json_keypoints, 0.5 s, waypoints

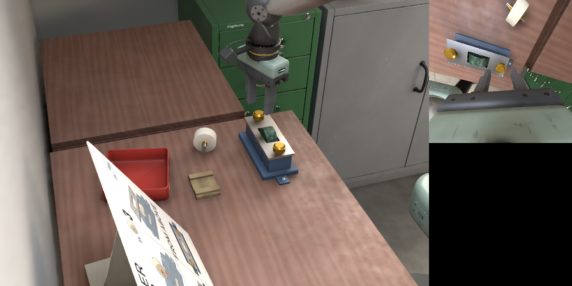R 432 -265 97, 0 0 -100, 39 -92 0, 44. Camera 806 679 774, -22 -76 -61, -96 28 0
{"arm": {"points": [431.9, -264.8, 216.5, 419.1, -235.1, 96.6, 444.0, -294.1, 96.5]}}

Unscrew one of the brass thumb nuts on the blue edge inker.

{"arm": {"points": [431.8, -264.8, 188.9, 419.0, -235.2, 68.9, 444.0, -294.2, 68.8]}}
